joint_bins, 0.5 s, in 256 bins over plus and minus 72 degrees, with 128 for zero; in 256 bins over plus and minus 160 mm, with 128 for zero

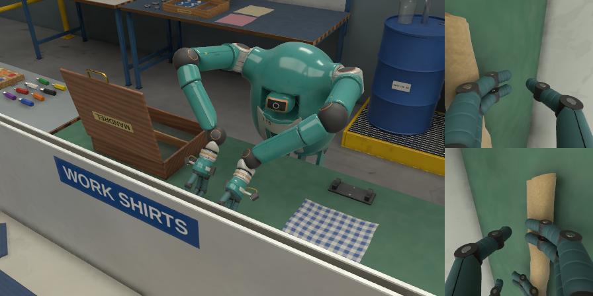R joints 123 38 -123 96 -130 48 113, 637 -83 44, 69 -2 -73, -73 1 -69, 18, tips 0 -19 145, 12 17 146, -12 16 146. L joints 110 38 -112 91 -154 58 116, 678 62 49, 85 -2 -53, 53 -1 85, 20, tips 0 19 146, 12 -19 147, -12 -18 146. Torso joints 442. Base. Camera 1493 609 983, -70 -45 -56, -54 84 -2

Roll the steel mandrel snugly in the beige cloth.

124 126 129 121 120 128 130 54 128 128 128 128 129 129 128 128 129 139 134 130 131 166 120 103 44 128 128 128 128 132 127 128 132 127 128 128 128 128
